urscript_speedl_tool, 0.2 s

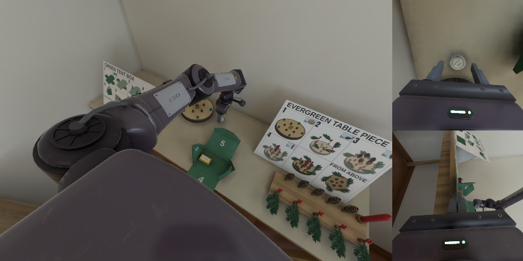R 28 718 168, -38 0 93, 0 -100 0, 1. L 151 671 576, 0 100 0, -54 0 -84, 67. Base. Camera 718, 0 82 58, 100 0 0

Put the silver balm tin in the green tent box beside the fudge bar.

speedl(in_tool([0.000, 0.000, 0.000, 0.00, 0.00, 0.00]), a=5) # right
rq_move(255) # right
speedl(in_tool([-0.003, 0.012, -0.002, 0.00, 0.00, 0.00]), a=5) # left
rq_move(100) # left
set_base([0.000, 0.000, 0.00])
